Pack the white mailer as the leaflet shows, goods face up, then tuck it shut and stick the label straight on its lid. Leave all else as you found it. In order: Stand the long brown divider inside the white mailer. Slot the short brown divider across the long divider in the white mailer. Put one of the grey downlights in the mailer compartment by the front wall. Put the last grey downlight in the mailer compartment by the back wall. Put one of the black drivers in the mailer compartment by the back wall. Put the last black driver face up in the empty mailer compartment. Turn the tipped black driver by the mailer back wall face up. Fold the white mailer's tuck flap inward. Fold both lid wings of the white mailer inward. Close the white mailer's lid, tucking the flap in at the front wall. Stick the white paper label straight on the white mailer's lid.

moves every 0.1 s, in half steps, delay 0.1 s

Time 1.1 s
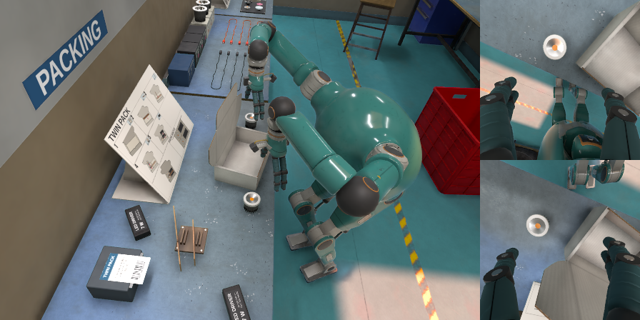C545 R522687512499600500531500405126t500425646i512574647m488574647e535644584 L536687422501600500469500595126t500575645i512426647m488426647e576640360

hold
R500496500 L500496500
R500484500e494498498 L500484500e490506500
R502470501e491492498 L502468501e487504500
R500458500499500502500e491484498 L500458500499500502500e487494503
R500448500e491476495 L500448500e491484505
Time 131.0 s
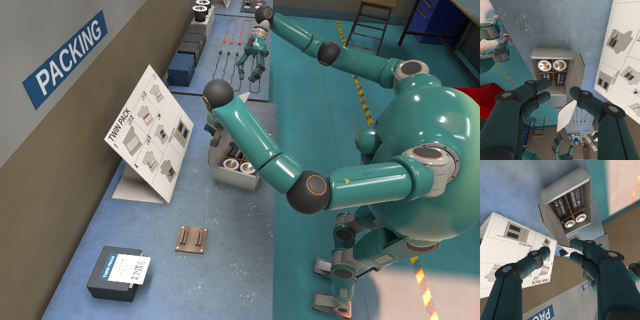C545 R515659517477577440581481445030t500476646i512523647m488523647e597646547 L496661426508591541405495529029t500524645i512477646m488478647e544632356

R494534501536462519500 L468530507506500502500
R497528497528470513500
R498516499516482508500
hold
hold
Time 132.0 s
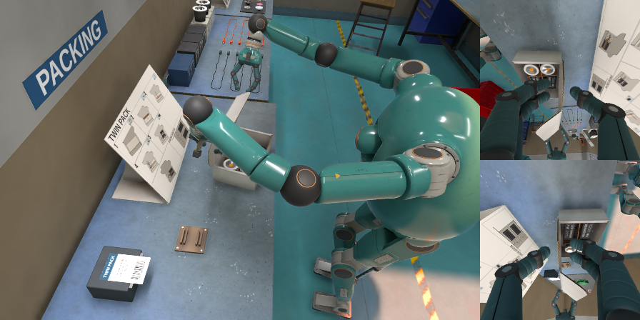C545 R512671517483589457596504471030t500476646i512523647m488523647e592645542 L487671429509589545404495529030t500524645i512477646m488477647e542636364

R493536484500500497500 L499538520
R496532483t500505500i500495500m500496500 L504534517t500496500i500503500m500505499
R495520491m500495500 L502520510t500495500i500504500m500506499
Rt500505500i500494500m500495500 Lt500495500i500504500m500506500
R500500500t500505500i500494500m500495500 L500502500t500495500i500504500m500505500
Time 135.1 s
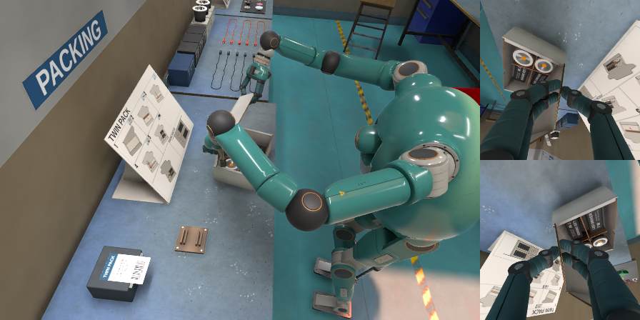C545 R517680510468587462571496430000t500492645i512506646m488508646e602657550 L494681433494587549402504482000t500508645i512494646m488493647e546642351

R518504476483548496500 L529504509513452487500i500510495m500517491
R517506473481546498500 L527504512515452489500
R516506474482544500500 L525506513516454490500
R513504475482544503500 L523506513518456494500
R510506475482542506500 L521508512519458495500
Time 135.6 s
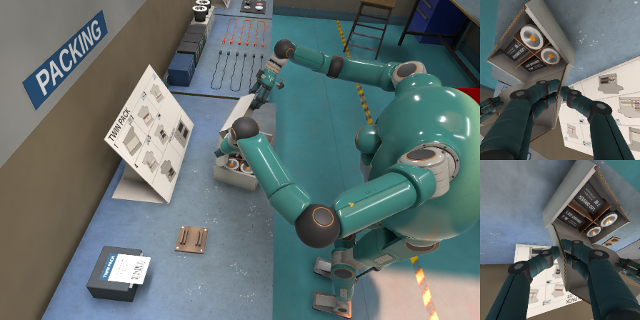C545 R521681503451581467531482407000t500493645i512506647m488508646e611665554 L501682436477581555422518440000t500507645i512493646m488493647e551643340

R509508476484536507500 L518508512518462497500
R509508476485534509500 L517510511518466500500
R509510476487532513500m500485493 L518512512517468504500
R511514478489528517500 L518514510519470508500
R514516480492522519500 L518518507518476512500
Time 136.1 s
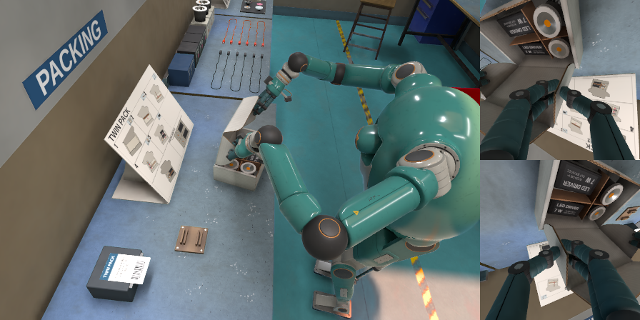C545 R524683498433570476505471404000t500493644i512507647m488508647e616674554 L507683439458570557443528423000t500507644i512493646m488492647e554647335

R516518484495518522500 L519520502517482517500t500485492i500513494m500519490
R516522487501510524500 L517522498513490521500
R519524490505502525500t500516492m500484492 L517524496509496523500e524558484
R519528492507500526500 L515528494507500526500e531574484
R519530492508498528500 L515530494507500529500e540586486
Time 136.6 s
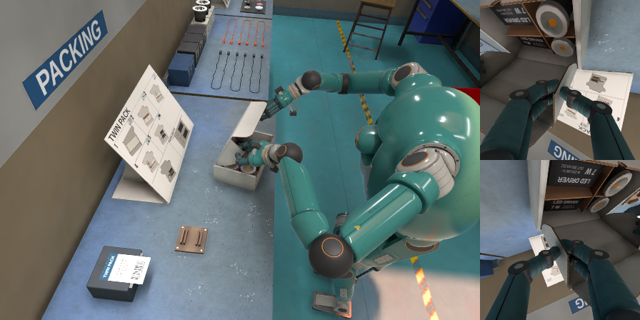C545 R529688495417553482503473404000t500493644i512507647m488508647e627685554 L513688439442554561443527422000t500507644i512492646m488492647e561660330

R518532494510498529500 L514532496509500530500e552600491
R517532496510498529500 L514532499508502528500e579646508
R514530496509500523500 L511530496505502525500e613686536
R510528498509500520500 L506528492505500522500e632684563
R507526501508498519500 L502526491503500521500e618634561
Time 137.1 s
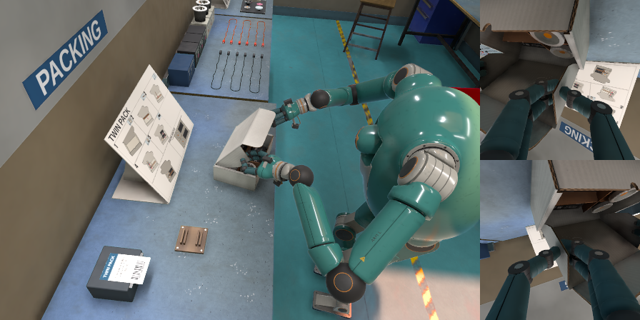C545 R532693494408536485509482402000t500493644i512507647m488508647e638694551 L517694438433536565437519425000t500507644i512492646m488493647e577689332

R506524502509496515500 L500526490499502520500t500486493i500514493e589580543
R505522504511494512500 L499522492496504517500e557540519
R505520507512492510500 L498520493496506515500e534514502
R503516505 L497516495e519504495
R502512507504498501500t500514493i500482491m500483491 L497514495497500503500e508502496
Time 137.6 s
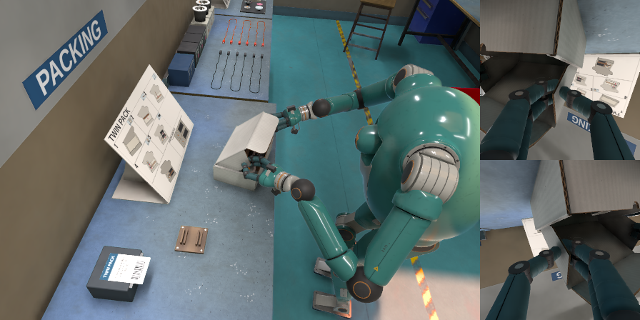C545 R534697493405525482516491402000t500494644i512508647m488509647e647698550 L518697437431525568432508428000t500506644i512492646m488492647e598708340

R501512506503500500500 L495512496e503502497
Le501500498
Lt500486494m500520489
R500500500500500500500
hold
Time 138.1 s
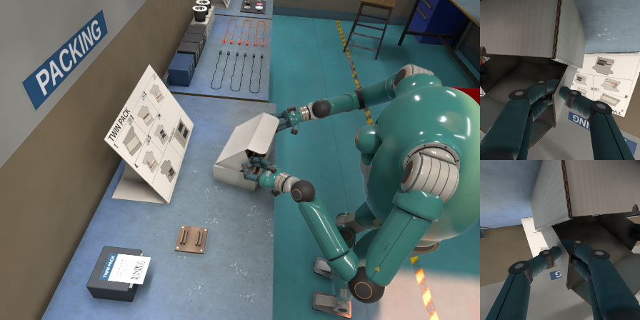C545 R534697493405524482517491402000t500494644i512508647m488509647e648699549 L518698437431524568432508427000t500506644i512492646m488492647e598708340

R499502502
hold
Rt500513494i500482492
Rt500506497i500491496m500492496 Lt500482490i500519491m500524486
Rt500499500i500501500m500501500 Lt500481489i500520490m500525485
Rt500498500i500501500m500501500
Rt500497500i500502500m500502500 Lt500481490
Rt500496500i500503499m500503499
Rt500490501i500509499m500508499
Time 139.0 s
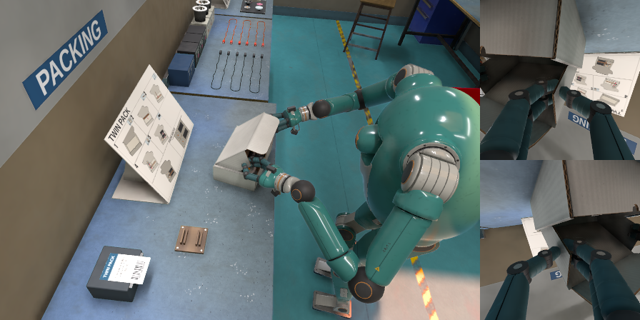C545 R534697493405524482517492402004t500491644i512511648m488512647e648699549 L518698437431524568432508427000t500506644i512492646m488492647e598708340

Ri500508499
Ri500505500m500504500
Ri500501500
Rt500499500
Rt500499500
Lm500526484
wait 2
R513502500501496498500
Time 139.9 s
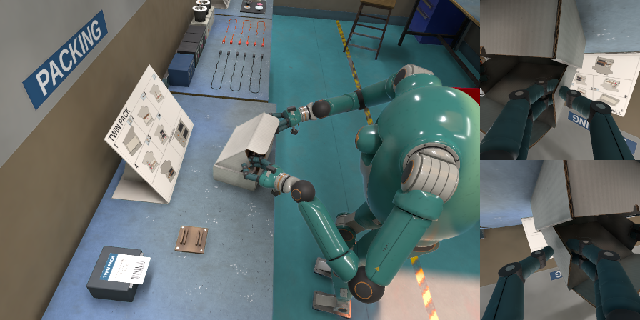C545 R534697493405524482517492402020t500481645i512518647m488518647e648699549 L518698437431524568432508427000t500506644i512492646m488493647e598708340

R533504498501490498500
R547506497501484498500
R548502498500482500500
R541496516496490489500
R531490541493504471500t500499500i500501500m500501500 Lt500482491
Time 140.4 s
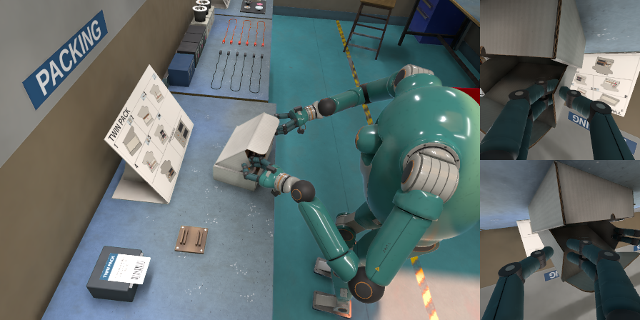C545 R543698493407525472526492404020t500481645i512518647m488518647e655693556 L518698437431524568432508427000t500506644i512492646m488493647e598708340

R520484558492512457500t500490500i500509500m500509500
R513478565494514451500t500482500i500517500m500518500
R508460550506504455500t500476500i500524500m500524500
R500436526522488464500t500480500i500520500m500520500
R493422505531476469500
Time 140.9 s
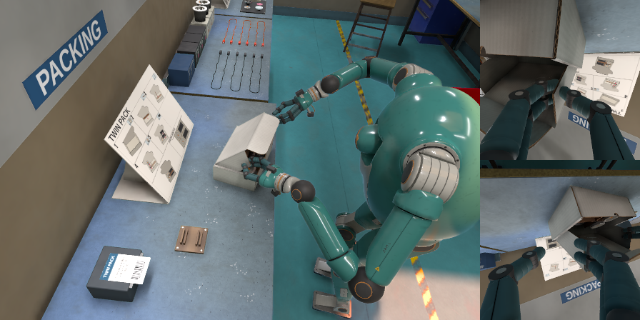C545 R549692507419554477515481403052t500464645i512534647m488534647e651665570 L518698437431524568432508427000t500506644i512492646m488493647e598708340

R489418494533472470500i500506499
R484420484531470471500
R479424472529466472500 Li500520490m500527483
R472430459526464472500
R465442448524464471500
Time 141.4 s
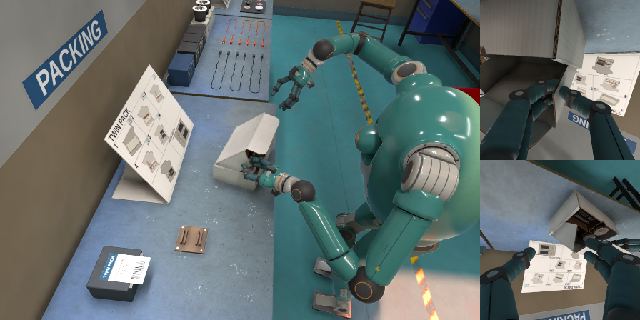C545 R545670504446582480540503408077t500453645i512546646m488546647e624641567 L518698437430524568432508427000t500506644i512492646m488493647e598708340

R460460438523464472500
R458476432521462471500
R459492427519462471500
R457502426516462472500
R457514426513462472500
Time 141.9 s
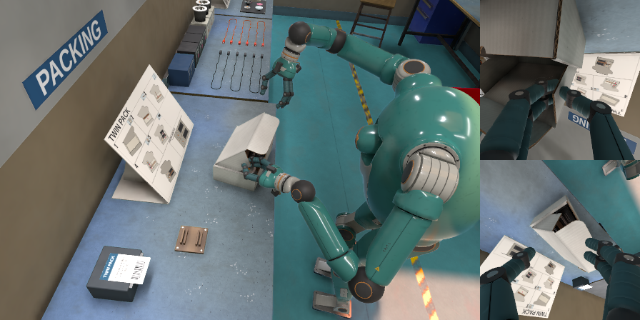C545 R537663489474595483567505426077t500452645i512546646m488546647e599634550 L518698437430525568432508427000t500506644i512492646m488493647e598708340

R459522427511460471500
R462530430509460471500
R462534430506460471500e447484379
R467538436504464473500e460482376
R472538446502468476500
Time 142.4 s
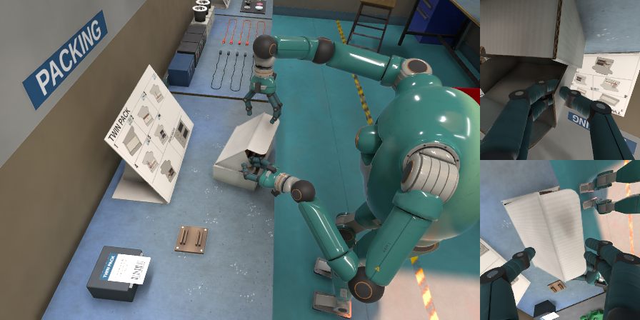C545 R526670468511599490590486458077t500452645i512546646m488546647e578630512 L518698437430525568432508427000t500506644i512492646m488493647e598709340

R482528462500478484500 Lt500483492
R491516485501490493500
R497504500
hold
hold
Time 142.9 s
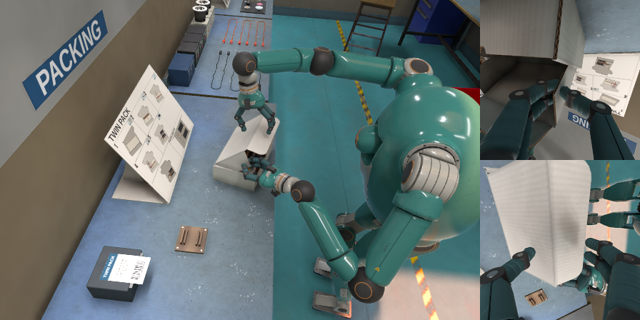C545 R524675462523597493592476470077t500452645i512546646m488546647e576630500 L518698437430525568432508427000t500507644i512492646m488493647e598708340

hold
hold
R497500500
Lm500528482
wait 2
R498518496498500496500t500501500i500499500
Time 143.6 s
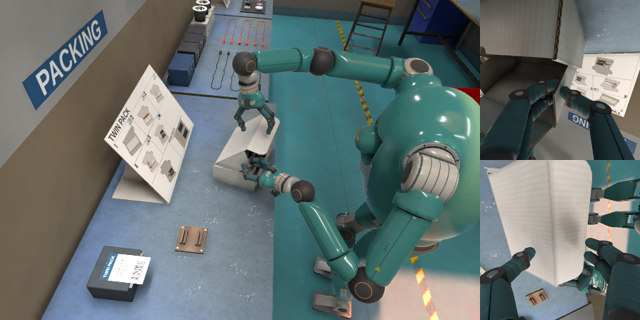C545 R523675462522597493592476470077t500452645i512546646m488546647e576630500 L518698437431525568432508427000t500507644i512492646m488493647e598708340

R499532492498502496500t500505500i500496500m500497500
R502534491500502500500t500502500i500498500m500498500
R505524497502500507500t500506500i500495500m500496500
R506520499502500510500t500499500i500500501m500500499
R507520498504500508500i500501500m500501500 Lt500487494i500515493m500522487
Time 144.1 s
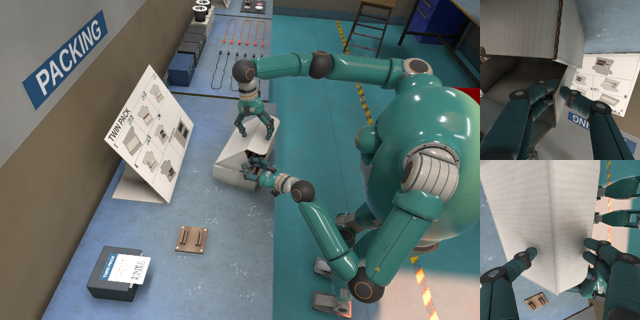C545 R524681461521598493593478470069t500457645i512543646m488543647e576634502 L518698437431525568432508427000t500507644i512492646m488493647e598708340

R504516498502500504500 Lt500495498i500505498m500508496
Lt500501500i500499500m500499500
Rt500497501 Lt500502500i500498500m500498500
Lt500504500i500498499m500498499
Rt500496501 Lt500505500i500497499m500497499
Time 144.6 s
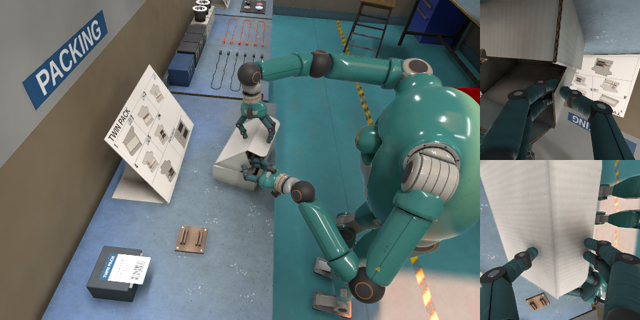C545 R525683460517598494593482469071t500457645i512544646m488545647e576635504 L518698436431525567432508427001t500508644i512490647m488490647e598708340

Lt500510501i500492500m500491500
Lt500508501i500492500m500492500
Rt500497500 Li500496501m500495500
Li500499500
hold
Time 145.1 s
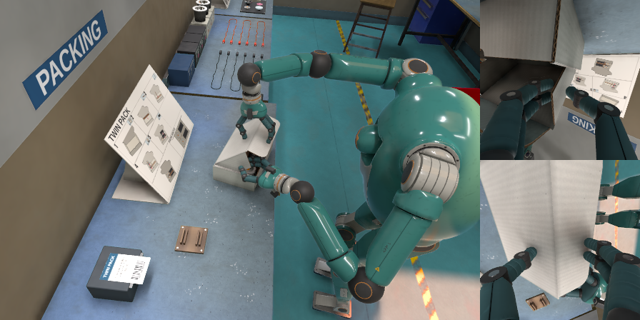C545 R525683460518598494593482470074t500454646i512545646m488545647e576635504 L517699436431525567432507427019t500518645i512482647m488482647e598708340

hold
Ri500499500m500499500
Rt500504500i500496500m500496500
Rt500505500i500495500m500495500 L503500497500502500500
Rt500506500i500495500 L518500491500508500500e512492479
Ri500496500m500496500 L535500482500514500500e524488465
L543500476500518500500e528482453
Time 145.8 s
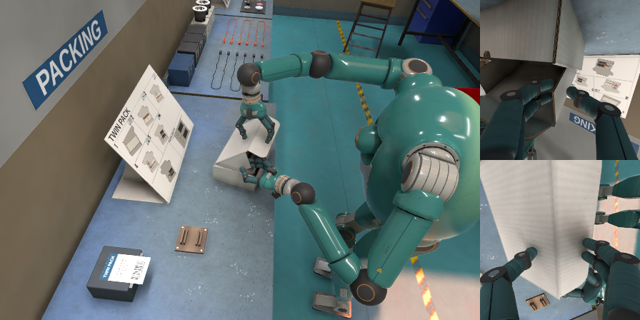C545 R524683461518598494593481470069t500456645i512542646m488541647e576635504 L520698435433525570429507430019t500519645i512482646m488482647e599708338

R503502500t500503500i500498500m500499500 L539500472500516497500e522474451
Rt500502500i500501500m500501500 L517494460494504485500
Ri500502500m500502500 L494488448487492469500t500505500i500496500m500496500
Rt500501500 L473488441483486458500t500513500i500487500m500488500
Ri500502500m500502500 L463488441479488459500t500520500i500480500m500480500
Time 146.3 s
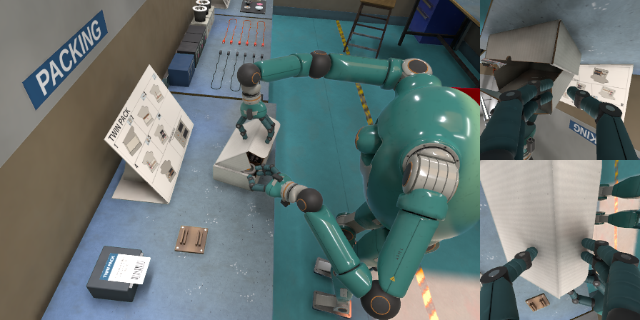C545 R525683460518598494593481470069t500456645i512541646m488541647e576636504 L523697423442543569430517431029t500524646i512478646m488478647e597698325

L463492459470508480500t500525500i500475500m500475500
Rt500501500 L468496482462534502500t500524500i500476500m500476500
Rm500501500 L468500495459548512500
Ri500501500 L467500499459552515500
Rm500501500 L466502503459552515500
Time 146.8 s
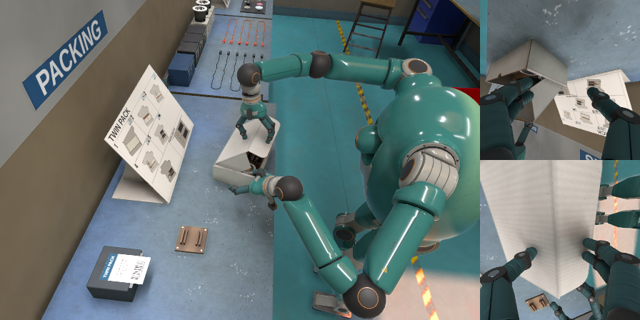C545 R525683460518598494593481470071t500455645i512543646m488543647e576636504 L515697417460566564413496450088t500553646i512448647m488448647e579677321

L466502503460550517500
Rt500501500 L466502503460550517500
L468504504459550515500
L468504507459550515500
L470504509459552515500
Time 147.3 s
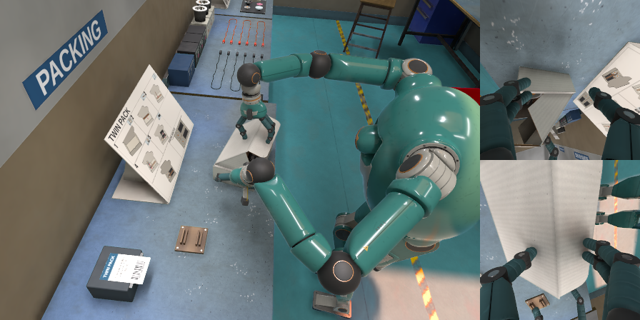C545 R525683460518598494593481470071t500455645i512543646m488543647e576636504 L507698418475582552404474495089t500554646i512448647m488448647e566668328

L469506513462552515500
L465510518464554512500
L459516531471558507500
L452520543476560501500
L451524550477562499500
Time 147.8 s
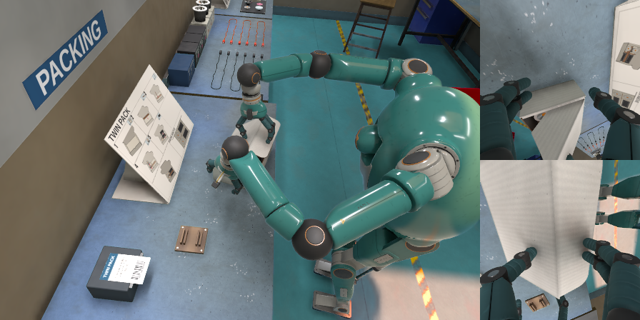C545 R525683460518598494593481470071t500455645i512543646m488543647e576636504 L497702423489593534419472551089t500554646i512448647m488448647e552661345

L454524553477562499500
L464524550480560499500
L473524545483552499500
L487524541487532500500
L501524540494514501500
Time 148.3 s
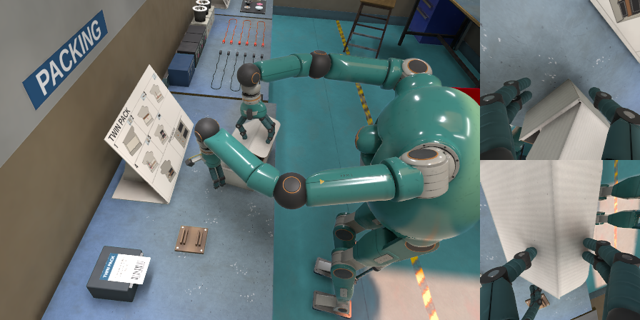C545 R525683460518598494593481470071t500455645i512543646m488543647e576636504 L488708436505598518456486589089t500554646i512448647m488448647e542655375

L512526536499504502500
L517524532
L513514521
hold
hold
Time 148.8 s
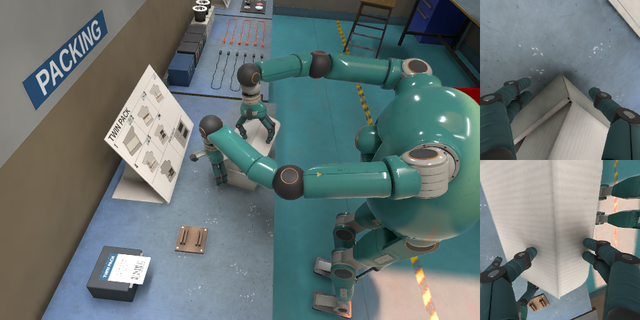C545 R525683460518598494593481470071t500455645i512543646m488543647e576636504 L491713444505599516460487591089t500554646i512448647m488448647e543657384

hold
R501504498502504504500 L509502502
R502508494502506510500 L519502508500502500500
R504510495504504514500t500501500 L522504511500504500500
R504510495506500515500i500499500 L521502509
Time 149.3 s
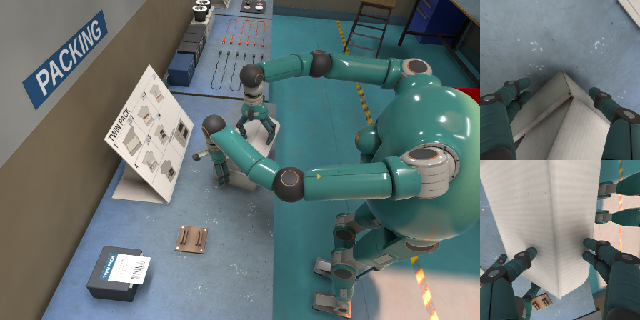C545 R525684460513599495593486467071t500455645i512543646m488543647e577636506 L494713445505598516461487591089t500554646i512448647m488448647e543658382

R503512497508500519500t500505500i500496500m500497500e505496528 L512502505
R505516497510500526500t500506500i500495500m500495500 L504500501
R504518498510500532500t500506500i500495500m500495500
R504520498512500536500t500506500i500494500m500494500
R503522500512500536500t500506500
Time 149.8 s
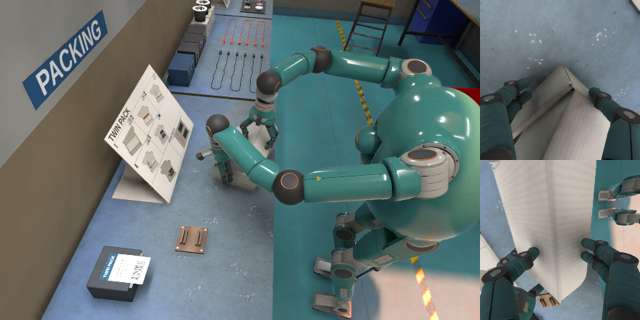C545 R525687460490599504594511467064t500460645i512540646m488540647e578636514 L496714446506598516461487591089t500554646i512448647m488448647e543659381

R503522500512500536500t500506500i500495500m500495500
R501518498510500532500i500494500m500494500
R501518498508500528500t500505499i500494499m500494499
R500518500508502525500t500505499i500494499m500494499
R500518500508502525500t500505499i500495500
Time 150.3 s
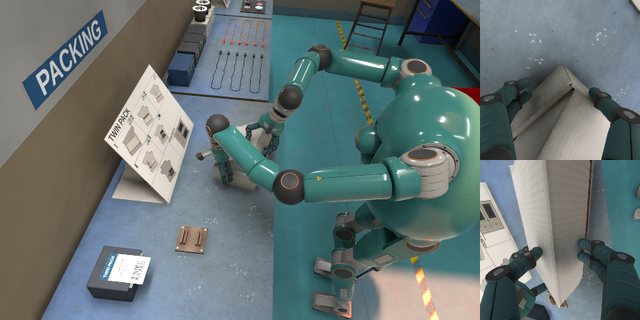C545 R525692460460591514585543470052t500465645i512534646m488534646e580637519 L496714446506598516461487591089t500554646i512448647m488448647e543659381

R503520500509500523500
R502520501508500522500t500505499m500496500
R500518500506500521500t500504500
R499516502506500518500
R500514500
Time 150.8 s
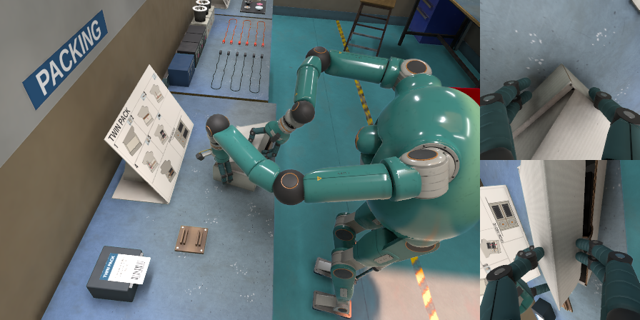C545 R526695459444581519576559473047t500468645i512532646m488532646e580639519 L496714446506598516461487591089t500554646i512448647m488448647e543659381

R502512501i500498500
R500510500t500505500i500496500m500496500
hold
hold
hold
hold
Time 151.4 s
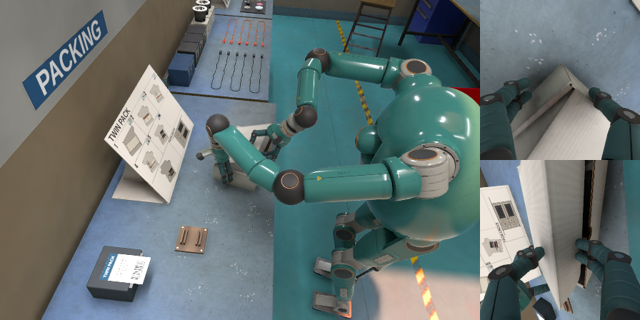C545 R526697459442579520575561474046t500468645i512531646m488531646e580640519 L496714446506598516461487591089t500554646i512448647m488448647e543659381

hold
R497504503
R496502505500500497500
R496504505496500492500
R499506502496500483500
R502508501494500479500t500502500i500498500m500498500
R503508500494500479500t500499500i500499500m500499500
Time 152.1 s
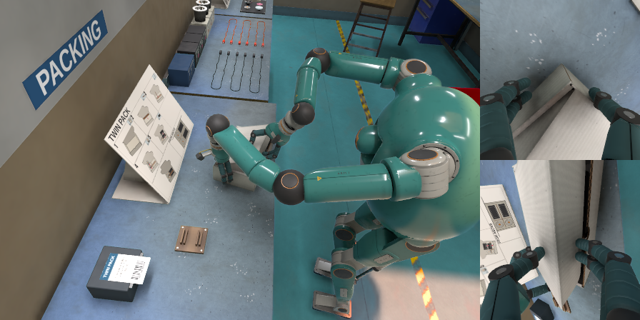C545 R527697459448584518579555473046t500468645i512532647m488531647e580640519 L496714446506598516461487591089t500554646i512448647m488448647e543659381

R506508499492500481500i500500499m500501500
R506508499494500479500t500499500i500500499
R508510499493500476500t500499500i500503500m500503500
R507510498493500476500t500501500i500501500m500501500
R507512498492500478500t500499500i500503500m500503500
